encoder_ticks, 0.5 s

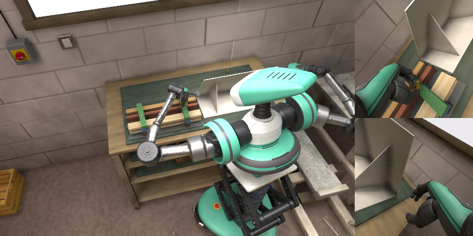R joints 118 134 -92 132 115 -48 -30, 371 -421 139, 38 14 -91, 86 31 41, 38, tips 15 20 124, 24 73 125, 7 73 125, -10 40 66, -21 39 59. L joints 86 79 -56 130 90 -70 14, 443 201 137, 0 1 -100, -79 61 1, 9, tips 15 -35 124, 24 -60 125, 7 -59 124, -10 -43 56, -22 -41 51. Torso joints 176. Base. Camera -438 597 1141, 60 -24 -76, -41 -91 -4
3389,3576,998,3546,3356,1500,1703,38,15,20,124,24,73,125,7,73,125,-10,40,66,-21,39,59,3026,2949,1408,3532,3071,1252,2213,9,15,-35,124,24,-60,125,7,-59,124,-10,-43,56,-22,-41,51,176,0,0,2048

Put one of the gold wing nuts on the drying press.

3389,3576,998,3546,3356,1500,1703,38,15,20,124,23,74,125,7,73,125,-10,40,66,-21,39,59,3013,2954,1402,3535,3065,1271,2212,0,16,-48,120,22,-51,122,6,-54,122,-11,-42,56,-21,-41,51,176,0,0,2048
